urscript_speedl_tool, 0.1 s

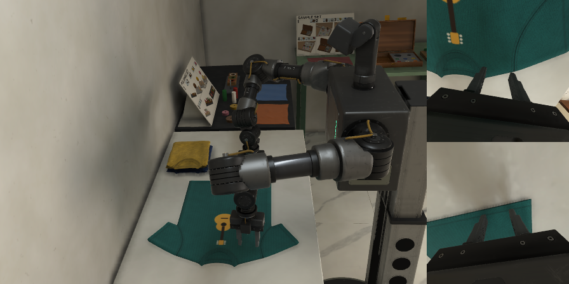R 81 1073 1532, 1 100 0, 99 -1 -12, 48. L 35 1049 1104, 0 100 0, 97 0 -23, 49. Base. Camera 1112, -4 50 86, 100 8 0

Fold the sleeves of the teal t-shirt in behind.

speedl(in_tool([-0.003, 0.001, 0.031, 0.00, 0.00, 0.00]), a=5) # right
rq_move(144) # right
speedl(in_tool([-0.032, -0.013, 0.091, 0.00, 0.01, -0.33]), a=5) # left
rq_move(148) # left
set_base([0.000, 0.000, 0.00])
